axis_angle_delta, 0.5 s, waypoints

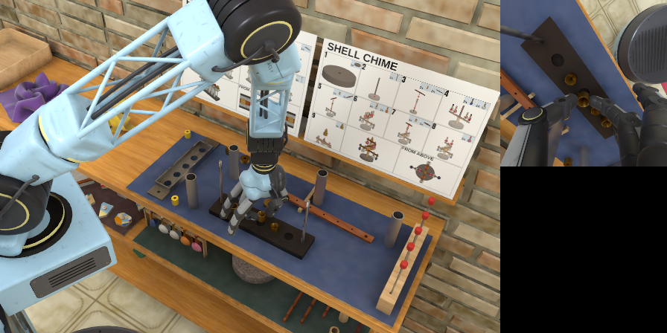R 603 -23 72, 1 0 -100, -96 28 -1, 18, tips 0 -22 175, 30 94 176, 0 19 177, -30 97 176. Camera 79 -702 1078, 42 58 -70, 82 -57 1

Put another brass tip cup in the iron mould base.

position: -0.2 0.1 -0.7; rotation: -0.14 0.15 0.98 0.7; gripper: 0.3; thumb: 0.0 1.2 -0.5; index: 0.0 0.0 0.0; middle: 0.0 -1.8 -0.7; ring: 0.0 0.0 0.0
